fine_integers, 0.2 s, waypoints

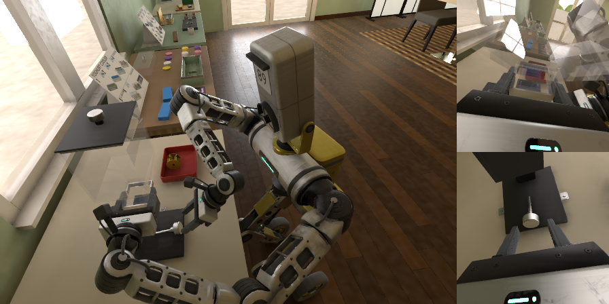R 408 20 65, 69 -19 -70, -27 -96 -1, 58. L 500 -5 217, -26 -95 -17, -96 27 0, 66. Base. Camera 399 444 700, -25 -69 -68, -92 39 -7
40758,1994,6541,27811,-3891,11646,5778,50013,-538,21663,11156,-14684,9408,6617,0,0,0

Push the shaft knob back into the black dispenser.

40690,2031,6580,27795,-3883,11640,5778,50016,-539,19663,11139,-14681,9382,5579,1,1,1
